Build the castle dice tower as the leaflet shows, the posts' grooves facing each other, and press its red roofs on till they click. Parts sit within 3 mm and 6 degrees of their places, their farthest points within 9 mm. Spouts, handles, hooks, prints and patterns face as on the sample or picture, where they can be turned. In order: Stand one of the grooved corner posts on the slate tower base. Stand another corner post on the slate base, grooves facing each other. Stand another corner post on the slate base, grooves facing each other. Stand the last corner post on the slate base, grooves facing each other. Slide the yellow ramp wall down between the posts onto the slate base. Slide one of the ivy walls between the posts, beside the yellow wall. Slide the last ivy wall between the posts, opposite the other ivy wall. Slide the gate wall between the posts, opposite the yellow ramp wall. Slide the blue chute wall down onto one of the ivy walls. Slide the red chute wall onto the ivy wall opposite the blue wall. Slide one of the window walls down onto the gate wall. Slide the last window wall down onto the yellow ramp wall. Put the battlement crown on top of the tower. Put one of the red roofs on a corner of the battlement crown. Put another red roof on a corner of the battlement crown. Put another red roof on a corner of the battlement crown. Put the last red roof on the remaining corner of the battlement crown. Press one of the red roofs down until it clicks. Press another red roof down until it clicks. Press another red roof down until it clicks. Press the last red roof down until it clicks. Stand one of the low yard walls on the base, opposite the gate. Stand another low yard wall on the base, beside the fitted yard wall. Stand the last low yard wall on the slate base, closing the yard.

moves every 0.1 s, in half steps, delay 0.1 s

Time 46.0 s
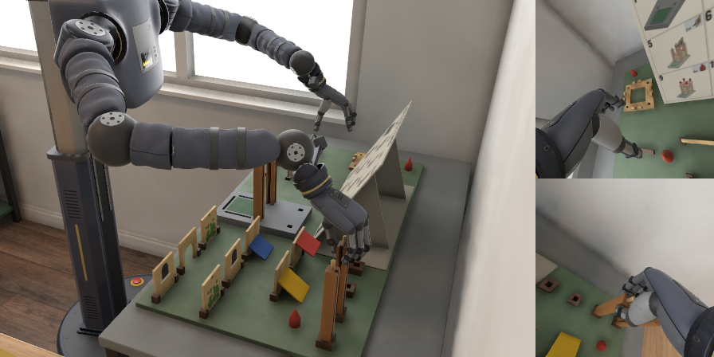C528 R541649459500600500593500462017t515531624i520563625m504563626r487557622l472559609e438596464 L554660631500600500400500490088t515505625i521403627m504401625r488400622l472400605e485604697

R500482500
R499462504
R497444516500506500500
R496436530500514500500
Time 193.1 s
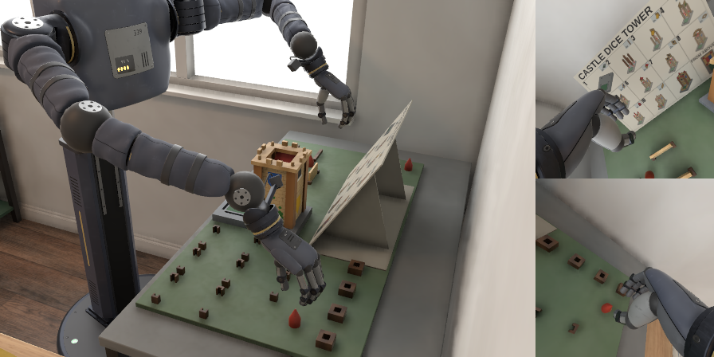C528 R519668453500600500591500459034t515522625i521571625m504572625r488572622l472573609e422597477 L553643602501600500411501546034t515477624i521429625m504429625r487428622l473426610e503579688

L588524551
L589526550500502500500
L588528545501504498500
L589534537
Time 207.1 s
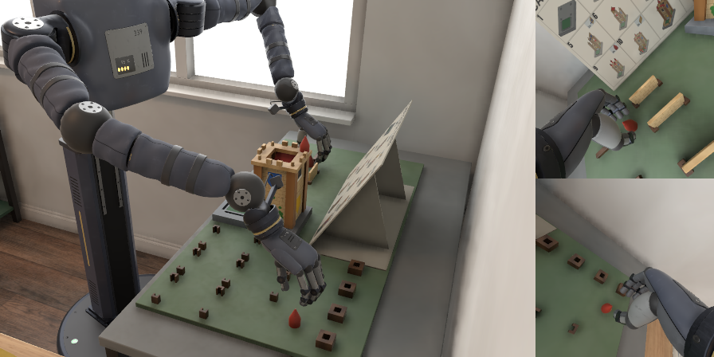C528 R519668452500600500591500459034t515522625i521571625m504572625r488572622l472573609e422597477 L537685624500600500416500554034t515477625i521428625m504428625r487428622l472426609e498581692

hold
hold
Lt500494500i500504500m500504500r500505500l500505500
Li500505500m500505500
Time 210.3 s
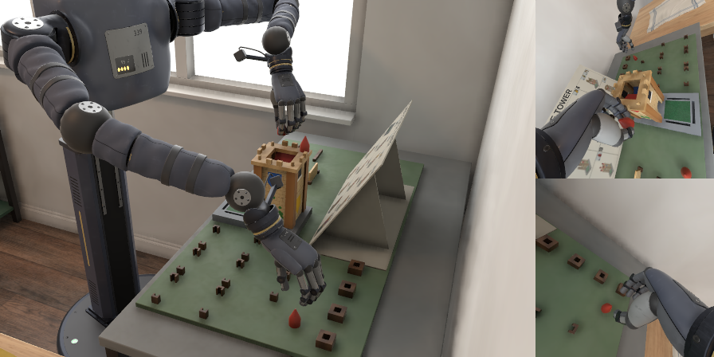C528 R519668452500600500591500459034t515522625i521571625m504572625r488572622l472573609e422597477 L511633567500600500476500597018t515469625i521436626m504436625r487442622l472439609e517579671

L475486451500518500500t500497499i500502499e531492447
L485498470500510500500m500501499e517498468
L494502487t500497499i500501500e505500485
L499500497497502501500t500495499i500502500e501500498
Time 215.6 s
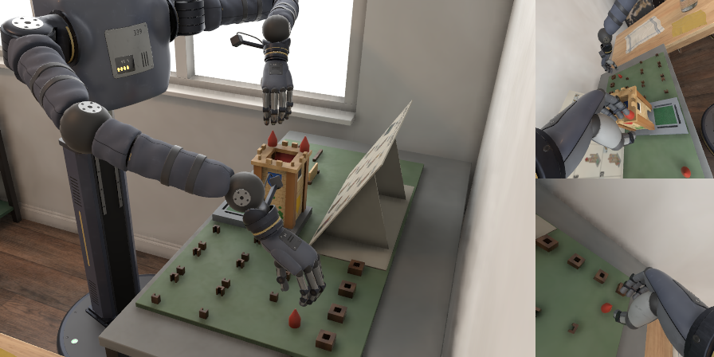C528 R519667453500600500591500459034t515522625i521571625m504572625r488572622l472573609e422597477 L504631574499600498502502600034t515478625i521429626m504429625r487428622l472426609e511579679

L493588546502518501500
L491590545502518501500
L490590547500516500500
L490588547501516498500
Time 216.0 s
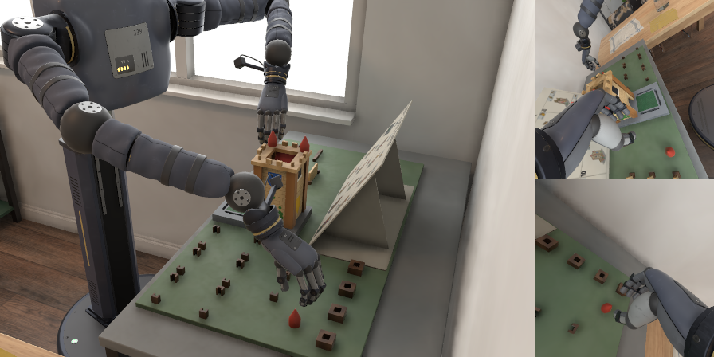C528 R519668452500600500591500459034t515522625i521571625m504572625r488572622l472573609e422597477 L501654586499600499517501599034t515478625i521429626m504429625r487428622l472426609e506581685

L493586546501516498500
L493580540500516500500
L492570535500514500500
L495550526501508498500
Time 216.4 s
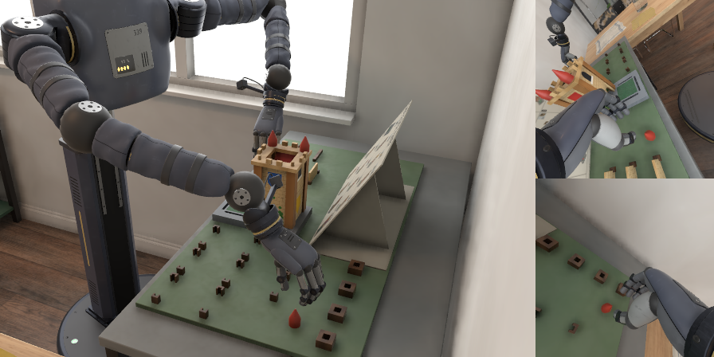C528 R519668452500600500591500459034t515522625i521571625m504572625r488572622l472573609e422597477 L500670594499600499527501596034t515478625i521429626m504429625r487428622l472426609e505583685

L497528516501504498500
L497512508
L499504502500502500500
L500500500
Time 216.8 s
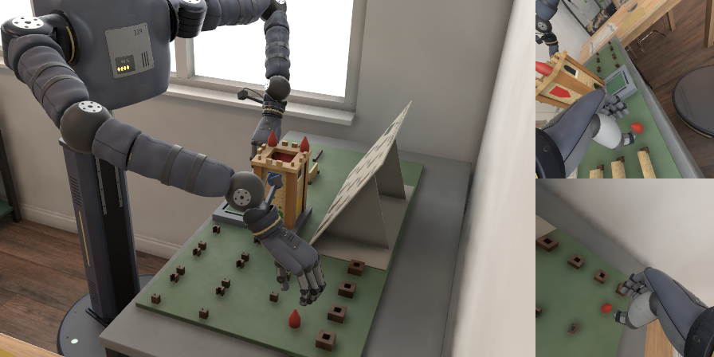C528 R519668452500600500591500459034t515522625i521571625m504572625r488572622l472573609e422597477 L499675597500600499530500595034t515478625i521429626m504429625r487428622l472426609e505583685

hold
hold
L500512500
L500526500
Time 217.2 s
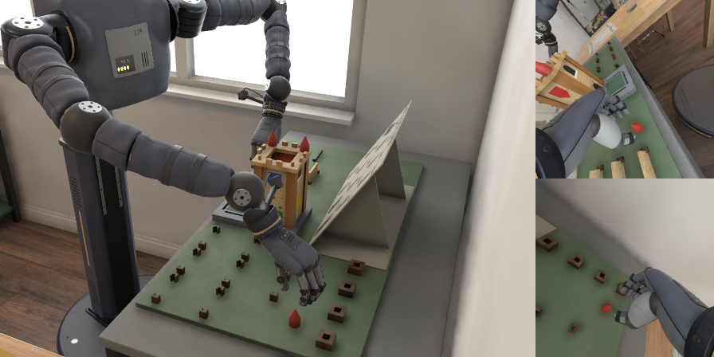C528 R519668452500600500591500459034t515522625i521571625m504572625r488572622l472573609e422597477 L499676597500600500530500595034t515478625i521429626m504429625r487428622l472426609e506584685

L500534500
L501536498e518510479
L500534500
L500524500
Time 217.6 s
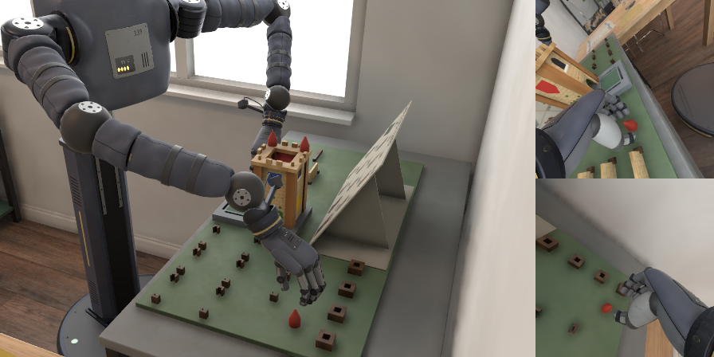C528 R519668452500600500591500459034t515522625i521571625m504572625r488572622l472573609e422597477 L500685597500600500530500595034t515478625i521429626m504429625r487428622l472426609e509586681

L497514501502500501500
hold
hold
Lt500494500i500506500m500504500r500504500l500505500
Lt500493500m500505500r500505500
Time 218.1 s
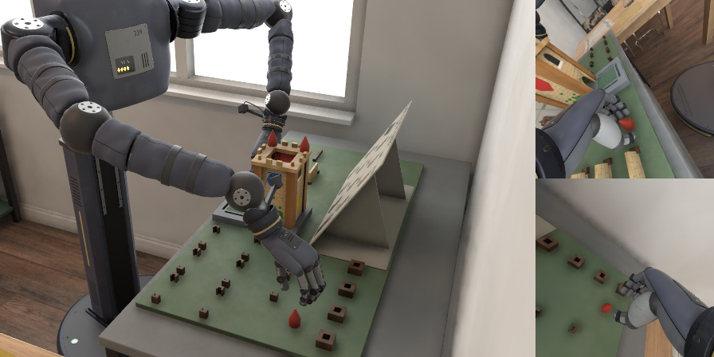C528 R519668452500600500591500459034t515522625i521571625m504572625r488572622l472573609e422597477 L499686597500600500530500595032t515477625i521430626m504430625r487429622l472427609e510587680

Lt500493500i500507500m500505500r500505500l500505500
Lt500495500m500505500r500505500l501505500
Lt500496499i500503499m500501500r500504500
Lt501491497i499506498m500502499r500507500l500507500
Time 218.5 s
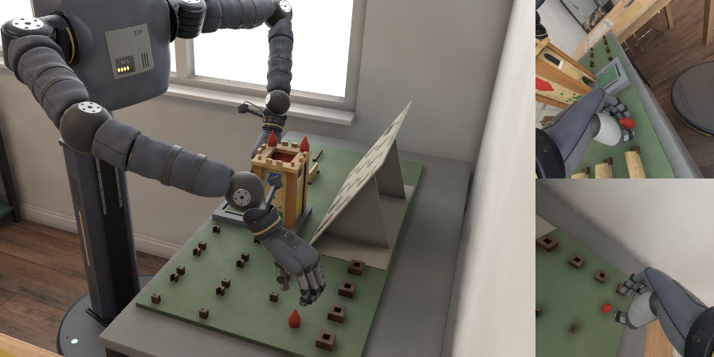C528 R519668452500600500591500459034t515522625i521571625m504572625r488572622l472573609e422597477 L499686597500600500530500595019t515470625i521436626m504436626r487436622l473434609e510587680

Lt501491497
Lm500502499r500504500
Li500507498r500502500
Lt501491498i500508498m500502499
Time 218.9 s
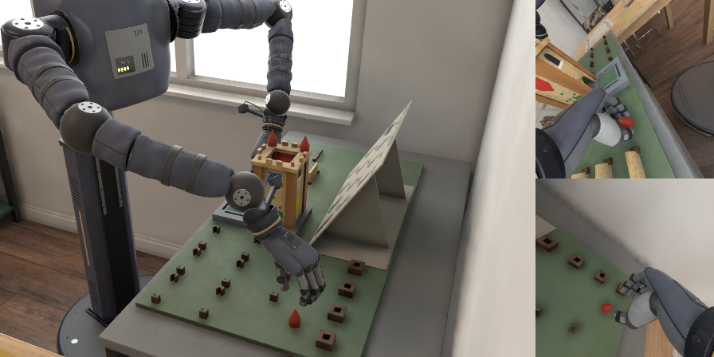C528 R519668452500600500591500459034t515522625i521571625m504572625r488572622l472573609e422597477 L499686597500600500530500595017t515469624i521436626m504436625r487441622l472439609e510587680

hold
L500496500
L500484500
L501466498
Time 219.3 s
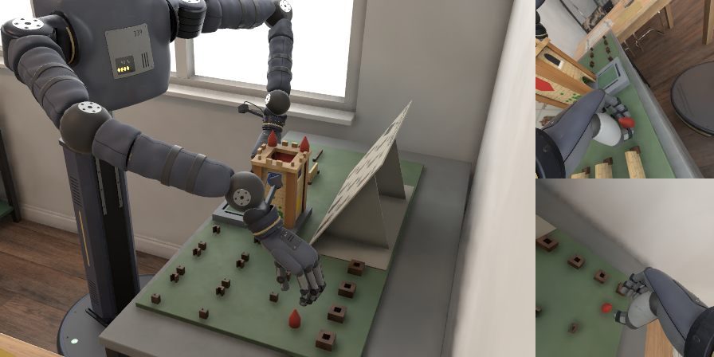C528 R519668452500600500591500459034t515522625i521571625m504572625r488572622l472573609e422597477 L499685597500600500530500595017t515469624i521437626m504436625r487442622l472440609e509586681

L501444490500496500500t500492498i500506498
L505428479500492500500t500493498m500501500
L509418467500490500500
L512412460500488500500
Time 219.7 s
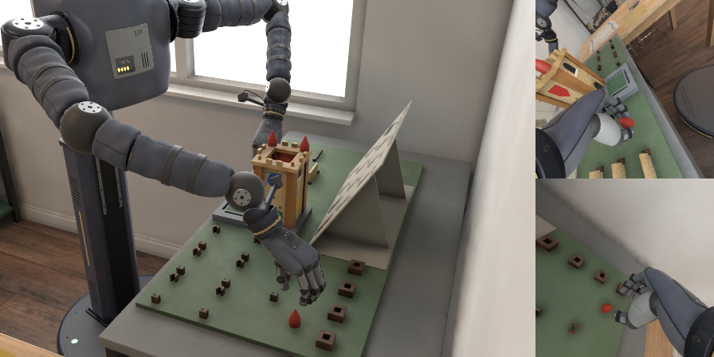C528 R519668453500600500591500459034t515522625i521571625m504572625r488572622l472573609e422597477 L500672594500600500527500596017t515469624i522437625m504436625r487442622l472440609e506583684

L512410453500488500500t501493498
L512408451500486500500
L514408452500486500500
L514410452500486500500t502492498m500502499
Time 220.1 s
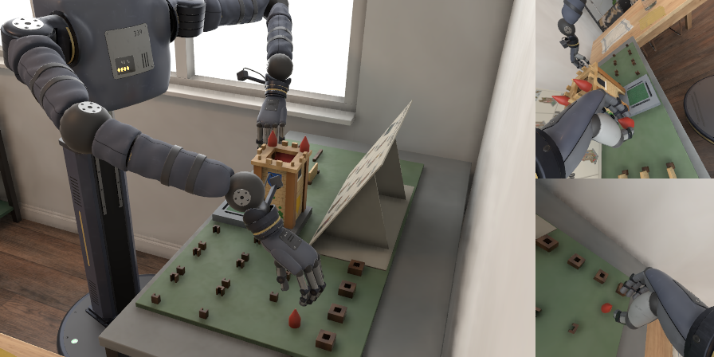C528 R519668452500600500591500459034t515522625i521571625m504572625r488572622l472573609e422597477 L503651584500600500517500599017t514469624i522437625m504436625r487442622l472440609e508581683

L513410450500486500500t502491498i499507498
L514410448500486500500e531480460
Re502496501 L516418440500482500500e537474449
L520430431500480500500
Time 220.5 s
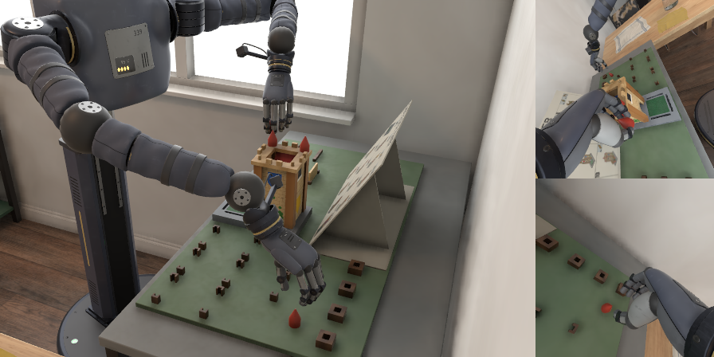C528 R519667452500600500591500459034t515522625i521571625m504572625r488572622l472573609e422596477 L507631572500600500505500600017t515469624i521437625m504436625r487442622l472440609e515577674

L522460417500476500500
L526490405500472500500
L527514403500472500500
L526526405498472499500
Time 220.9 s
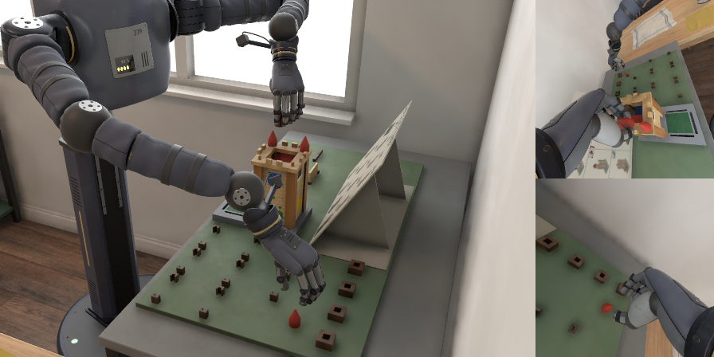C528 R519668452500600500591500459034t515522625i521571625m504572625r488572622l472573609e422597477 L513624553500600501486499599017t515469624i521437625m504436625r487442622l472440609e524575653

L524530413498474499500e521506408
L522528423498476499500t501492498e513502418
L514520446498484499500e506504439
L509512467501490498500
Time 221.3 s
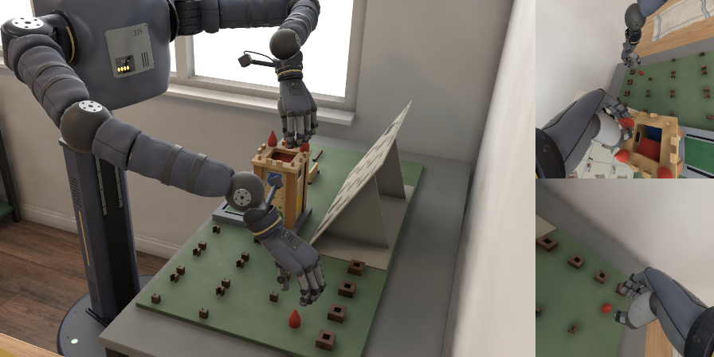C528 R519668453500600500591500459034t515522625i521571625m504572625r488572622l472573609e422597477 L518630535499600500468500595017t515469624i521437625m504436625r487442622l472440609e528576636

L505506487
hold
L499500502498500499500
hold
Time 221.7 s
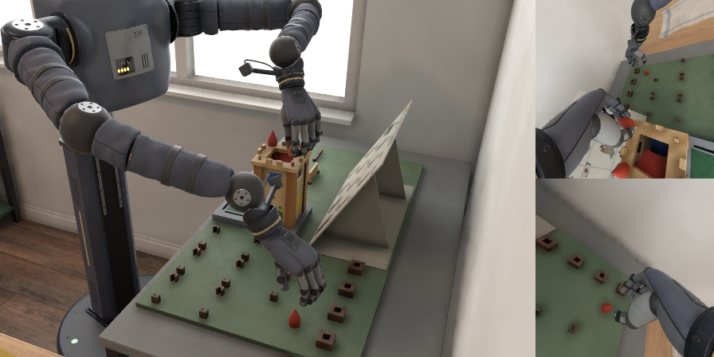C528 R519668452500600500591500459034t515522625i521571625m504572625r488572622l472573609e422597477 L519631532500600500465500594017t515469624i521437625m504436625r487442622l472440609e528576634

hold
hold
hold
L499508502
L497516503498500499500
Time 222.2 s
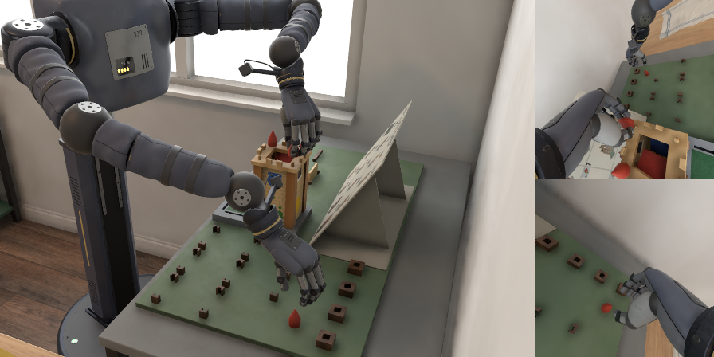C528 R519668452500600500591500459034t515522625i521571625m504572625r488572622l472573609e422597477 L519631532500600500465500594017t515469624i521437625m504436625r487442622l472440609e528576634

L497518501
L499514502499500497500
L500508500
L500506500
